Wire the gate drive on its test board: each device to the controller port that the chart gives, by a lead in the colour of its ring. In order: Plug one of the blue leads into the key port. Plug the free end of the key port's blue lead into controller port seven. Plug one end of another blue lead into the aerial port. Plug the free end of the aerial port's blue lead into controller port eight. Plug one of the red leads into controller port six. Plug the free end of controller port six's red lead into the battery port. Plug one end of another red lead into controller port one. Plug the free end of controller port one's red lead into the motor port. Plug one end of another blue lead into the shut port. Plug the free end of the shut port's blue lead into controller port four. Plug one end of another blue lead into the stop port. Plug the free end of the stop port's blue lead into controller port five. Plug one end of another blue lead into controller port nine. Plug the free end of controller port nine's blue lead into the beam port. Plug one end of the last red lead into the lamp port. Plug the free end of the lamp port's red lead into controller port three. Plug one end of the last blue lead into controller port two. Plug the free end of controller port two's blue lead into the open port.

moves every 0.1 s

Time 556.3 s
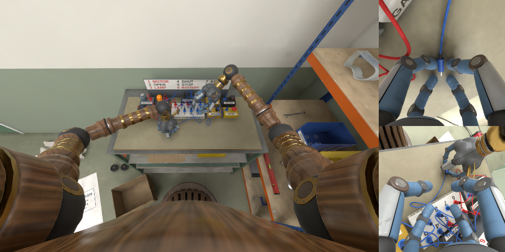C560 R512677384438571467453500588058t500461679i538500679m500539679r461500679e603638315 L463721364500600500600500506034t500527679i526500679m500474679r473500679e377633307 E500560

hold
hold
hold
hold
Li501500500
hold
Lt500499500
hold
hold
Li501501501
Lt500501500
Lr500500501
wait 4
Lr500500499
Lr499500499
Lr499500500
hold
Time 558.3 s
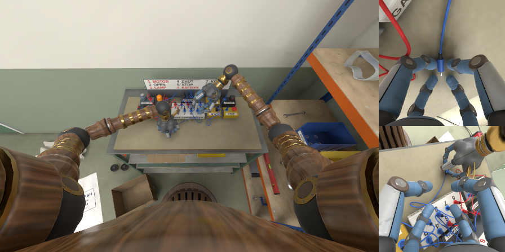C560 R512677384438571467453500588058t500461679i538500679m500539679r461500679e604638315 L463721364500600500600500506034t500527679i527500679m500474679r473500679e377633307 E500560

hold
hold
hold
Lr501500500
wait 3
Lt500500501i502500501
hold
hold
Lr499500500
hold
hold
Lt500501500
hold
hold
L497501498499500501500i502501501e502496505
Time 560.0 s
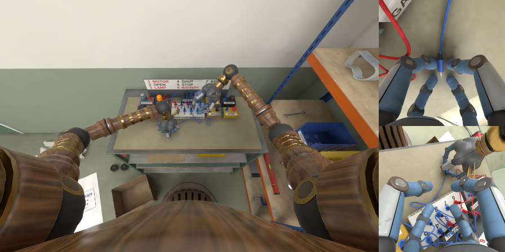C560 R512677384438571467453500588058t500461679i538500679m500539679r461500679e603638315 L463721364500600500600500506033t500527679i527500679m500474679r473500679e377633307 E500560

L496501498
L496502497
L496502495
L497502495i501498501
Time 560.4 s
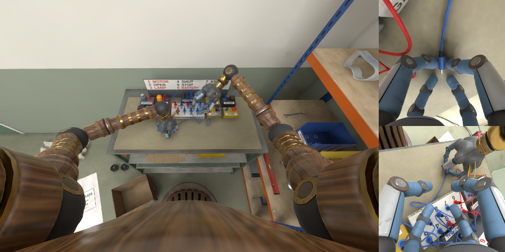C560 R512677384438571467453500588058t500461679i538500679m500539679r461500679e603639315 L461722363500600500600500506034t500527679i527502679m500474679r473500679e376632306 E500560

L499503497
hold
L499503498i501497500
hold
Li501497501
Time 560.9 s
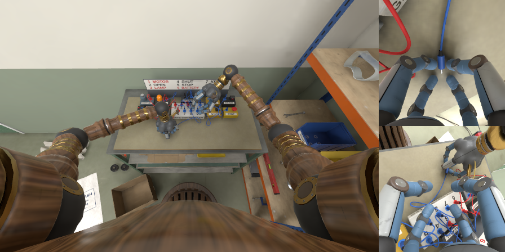C560 R512677384438571467453500588058t500461679i538500679m500539679r461500679e603639315 L461722363500600500600500506033t500526679i527500678m500474678r473500679e376632306 E500560

hold
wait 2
Li500499501r501500500
Lt500494500i494500500m500506500r506500500
L499502498t500489500i489500500m500511500r511500500
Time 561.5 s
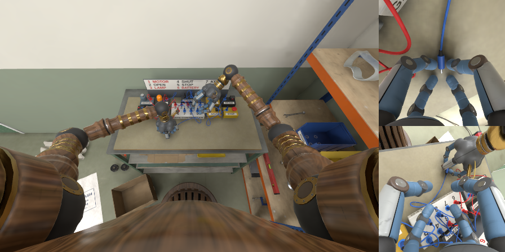C560 R512677384438571467453500588058t500461679i538500679m500539679r461500679e603639315 L461722363500600500600500506031t500525679i525499679m500474679r474500679e376632306 E500560

Lt500497499i495501498m500505498r505500498
Lt500494497i490501495m500510495r510500495
Lt500492495i486501492m500512493r512500493
L500501498500501501500i488501494m500510495
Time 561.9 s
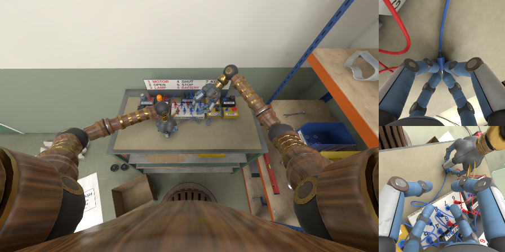C560 R512677384438571467453500588058t500461679i538500679m500539679r461500679e603639315 L461722362500600499600500506012t500518677i518498677m500487675r486500675e376632306 E500560

Li489503495
Li489506495
Lm499504498
Lt500494497i489507494
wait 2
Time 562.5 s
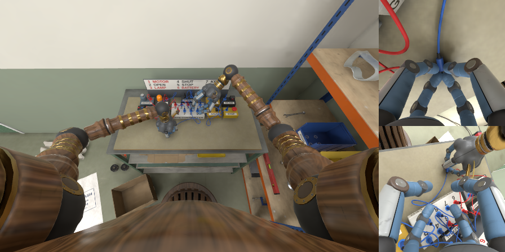C560 R512677384438571467453500588058t500461679i538500679m500539679r461500679e604639315 L461722362499600499600501506007t500517677i517496677m501490673r489502673e376632306 E500560

L500497499
L500491499500500499500
L500475500502502496500e490492499
L502460500505504492500i489508494e481488493
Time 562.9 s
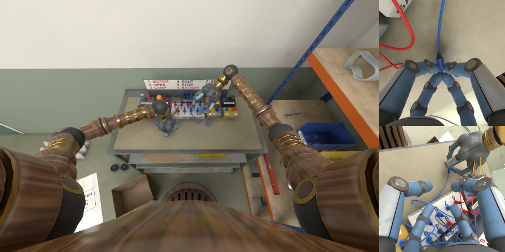C560 R512677384438571467453500588058t500461679i538500679m500539679r461500679e603639314 L461717362502600500600498504007t500517677i517496677m501490673r489502673e373630305 E500560

L510451503510508484500e474491480
L521451506515512476500e473499467
L536463511519515473500e483511463
L547479516521515472500e498522466
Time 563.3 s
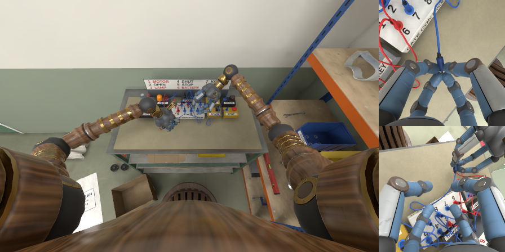C560 R513677384438571467453500588058t500461679i538500679m500539679r461500679e604639315 L475697367538590520592465481007t500517677i517497677m501490673r490502673e364630293 E500560

L550491518520512476500e509526474
L545498517517508481500e514524484
L534501512511505487500
L521501506507503493500t500492496i489509494
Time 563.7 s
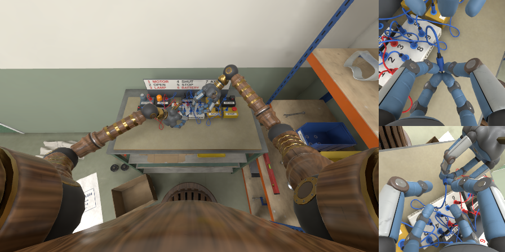C560 R512677384438571467453500588058t500461679i538500679m500539679r461500679e603638315 L492695374561573531579451463007t500517677i517497677m501490673r490502673e368639286 E500560

L510500502
hold
hold
hold
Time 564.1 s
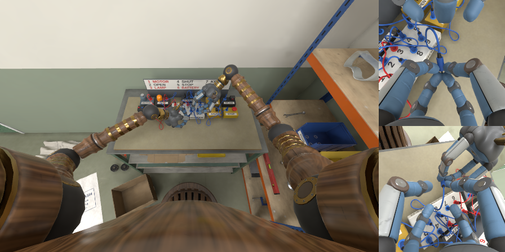C560 R512677384438571467453500588058t500461679i538500679m500539679r461500679e604639315 L493695375562572532578451461007t500517677i517497677m501490673r490502673e369640286 E500560

R497504499499499500500
R492509498498498500500
R483518496495496500500
R477525494493494500500
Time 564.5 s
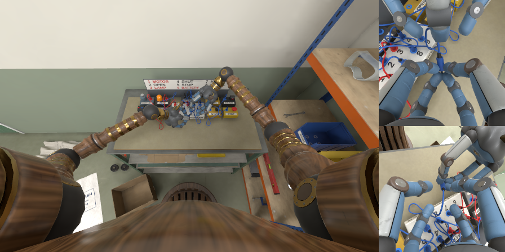C560 R507683383439569460449505586058t500461679i538500679m500539679r461500679e599638318 L493695375562572532578451461007t500517677i517497677m501490673r490502673e369641286 E500560

R475526490494495500500
R478523487496497500500
R486515489
R494506493
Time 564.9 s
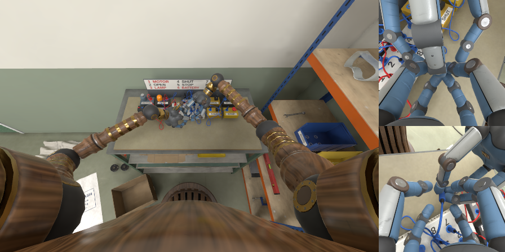C560 R500691379441566454445509583058t500461679i538500679m500539679r461500679e592640320 L493695374562572532578450461007t500517677i517497677m501490673r490502673e369641285 E500560

hold
R501500498
hold
hold
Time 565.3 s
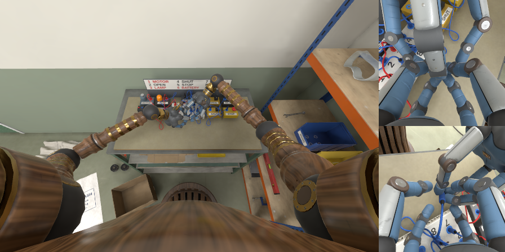C560 R499692379441566454445509583058t500461679i538500679m500539679r461500679e591640319 L493695375562572532578451461007t500517677i517497677m501490673r490502673e369641286 E500560

Ri489500501r511500501
hold
Ri489500501r511500501
Ri489500500r511500500
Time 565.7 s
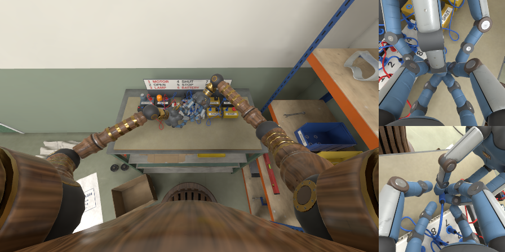C560 R499692379441566454445509583058t500461679i528500680m500539679r472500680e591640319 L493695375562572532578450461007t500517677i517497677m501490673r490502673e369641286 E500560

Ri489500500r511500500
Ri489500500r511500500
Ri489500499r511500499
Rr508500498
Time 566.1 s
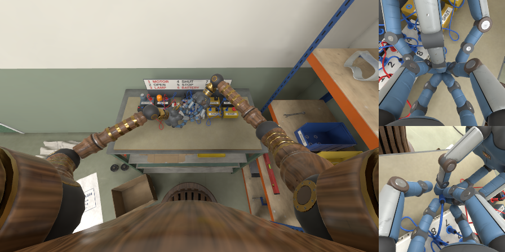C560 R499692379441566454445509583058t500461679i516500681m500539679r484500681e591640319 L493695375562572532578450461007t500517677i517497677m501490673r490502673e369641285 E500560

hold
Ri494500497r505500497
Ri492500495r508499496
Ri490500493r510499494
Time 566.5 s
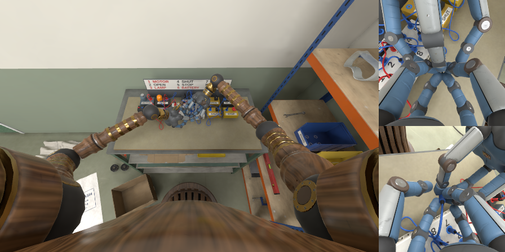C560 R499692379441566454445509583058t500462679i514500680m500539679r485500680e591640319 L493695375562572532578450461007t500517677i517497677m501490673r490502673e369641286 E500560

Ri489500493r512499493 Lt500494497i492507496m499502499
Ri487500492r514500492 Lt500498499i497502499m500501500r501500500
Ri486500492r516500492 Lt500501500i501500500m500499500r499500500
Lt500501500m500499500r498500500
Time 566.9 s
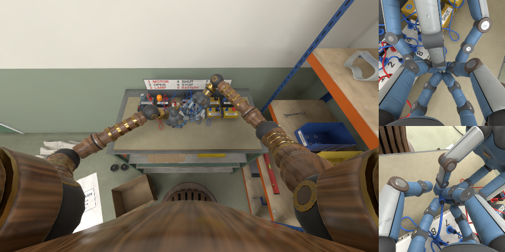C560 R499692379441566454445509583058t500462679i514500679m500539679r486500680e591640319 L493695375562572532578450461009t500518678i519496678m502490673r489502674e369641285 E500560

Lt500502500i501500500m500498500r498500500
Lt500502500i502501500m500497500r497500500
Lt500506500i505501500m499493501r494499501
Lt500507500i508503500m499490503r491499503
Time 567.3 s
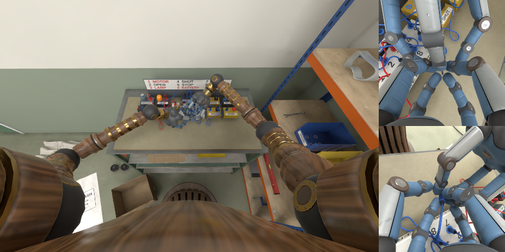C560 R499692379441566454445509583058t500462679i514500679m500539679r486500680e591640319 L493695375562572532578450461018t500523678i522497678m501485674r484502674e369640285 E500560

Lt500506501i507503501m499489504r490498504
Lt500502501i504502501m499491504r492499504
Li501501501r494499503
L500500498m500497502
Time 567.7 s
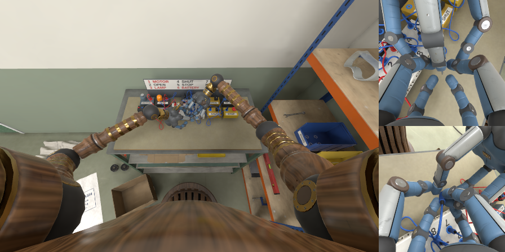C560 R499692379441566454445509583058t500461679i514500679m500539679r486500680e591640319 L493695375562572532578450461032t500526679i527500679m500475678r475500678e369641286 E500560

L498500497m500498501
L492497494
L486495491
L479496488e483490488
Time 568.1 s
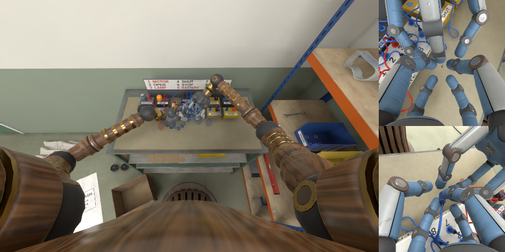C560 R499692379441566454445509583058t500461679i514500679m500539679r486500680e591640319 L489694372562572533578450461033t500526679i527500679m500474679r474500679e366640282 E500560

L474499486e480488484
L471501485e479487481
L474501485r499500500e482488483
L484500490e489492491
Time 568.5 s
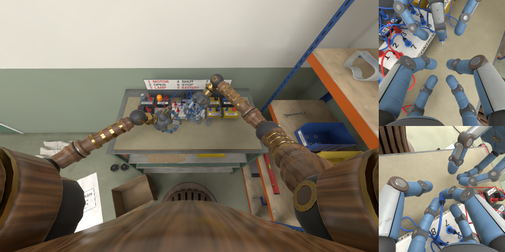C560 R499692379441566454445509583058t500461679i514500679m500539679r486500680e592640319 L477695366562572533578451461033t500526679i527500679m500473679r474500679e358635274 E500560

L496500496e497497500
Le500499504
hold
hold
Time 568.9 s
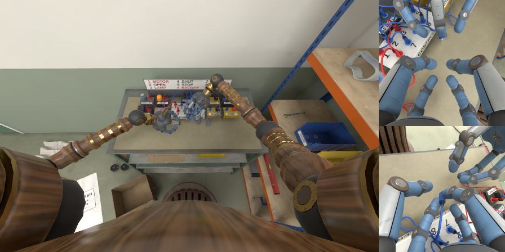C560 R499692379441566454445509583058t500461679i514500679m500539679r486500680e591640319 L477695366562572532578450461033t500526679i527500679m500473679r473500679e357634273 E500560

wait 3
L501499499
hold
hold
Rt500514503i496500499m500489501r503500498
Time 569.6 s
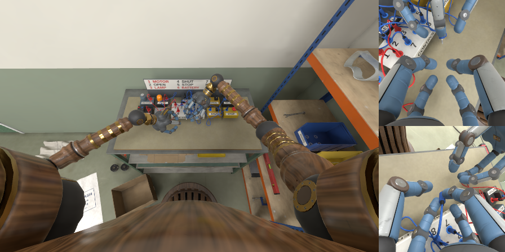C560 R499692379441566454445509583058t500461679i514500679m500539679r486500680e591640319 L477695366562572532578450461033t500526679i527500679m500473679r473500679e357634273 E500560

Ri494500499r504500497
Rt500515502i492501498m500489501r505501496
Rt500516497i489501496m500489500r508501495
Ri488501494m500489500r511501494 L501499499
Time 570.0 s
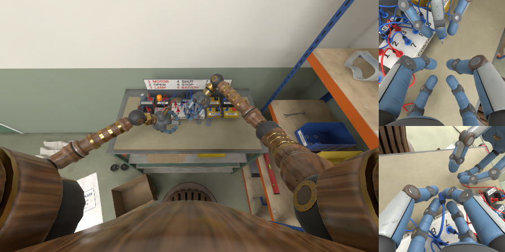C560 R499692379441566454445509583028t500480682i514500681m500527681r485501680e591640319 L477695366562572532578450461033t500526679i527500679m500473679r473500679e357634273 E500560

Ri487500492m500489499r514500493
Ri490499493m500489498r516499492
hold
Ri499499498r503499499
